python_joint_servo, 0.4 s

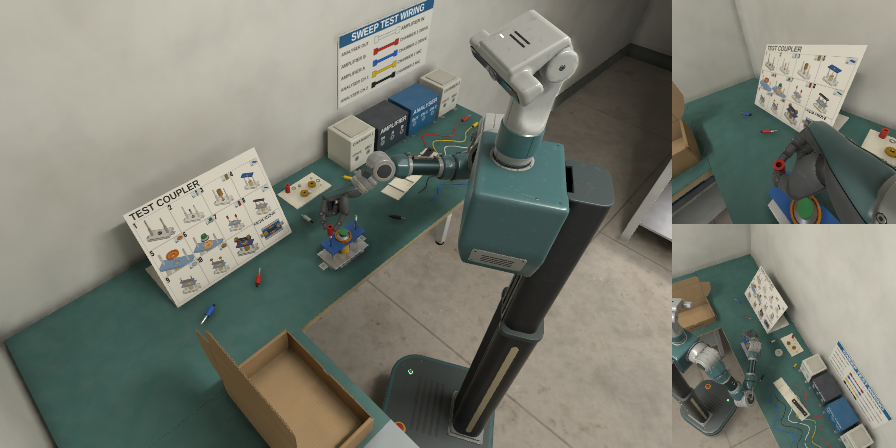R joints -6 42 -11 120 55 -48 37, 445 -115 153, 0 67 -74, 100 0 0, 5, tips 15 32 124, 16 60 125, 7 45 63, -10 42 56, -22 42 51. Torso joints 806. Base. Camera 167 746 1113, 20 -66 -72, -96 -29 0
arm.servo_j([-0.111, 0.731, -0.190, 2.094, 0.961, -0.835, 0.653])
arm.gripper.move(0.005)
arm.move_thumb(0.015, 0.032, 0.124)
arm.move_index(0.016, 0.060, 0.125)
arm.move_middle(0.007, 0.045, 0.063)
arm.move_ring(-0.010, 0.042, 0.056)
arm.move_little(-0.022, 0.042, 0.051)
torso.move(0.806)
base.move(0.000, 0.000, 0.000)

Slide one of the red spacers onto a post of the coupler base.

arm.servo_j([-0.126, 0.709, -0.222, 2.024, 0.966, -0.770, 0.587])
arm.gripper.move(0.000)
arm.move_thumb(0.015, 0.040, 0.122)
arm.move_index(0.017, 0.052, 0.123)
arm.move_ring(-0.010, 0.042, 0.057)
arm.move_little(-0.021, 0.042, 0.051)
